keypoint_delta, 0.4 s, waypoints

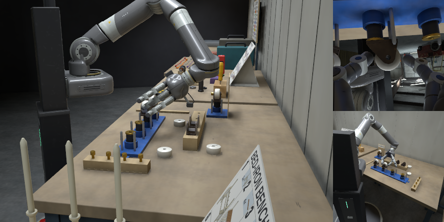R -72 335 1333, -83 56 3, -13 -14 -98, 57, tips 0 -42 176, 30 117 163, 0 39 178, -30 119 162. Base. Camera 443, 0 26 97, 100 1 0

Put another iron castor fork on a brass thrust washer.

R510447494504504491514519507t500506500i500508493m500496500r500505496 B500500500
